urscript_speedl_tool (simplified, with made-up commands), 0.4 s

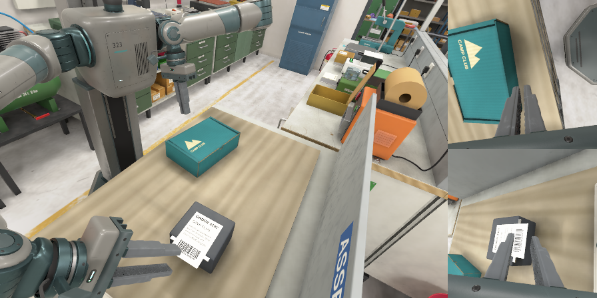R -51 454 199, 67 64 37, -34 71 -62, 30. L -89 457 749, 21 97 -16, -76 26 59, 7. Base. Camera 584, 8 64 76, 99 -12 0

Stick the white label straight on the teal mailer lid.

right: speedl(in_tool([-0.034, -0.001, 0.077, 0.00, 0.01, 0.02]), a=5)
right: rq_move(195)
left: speedl(in_tool([0.000, 0.000, 0.000, 0.00, 0.00, 0.00]), a=5)
left: rq_move(238)
set_base([0.000, 0.000, 0.000])
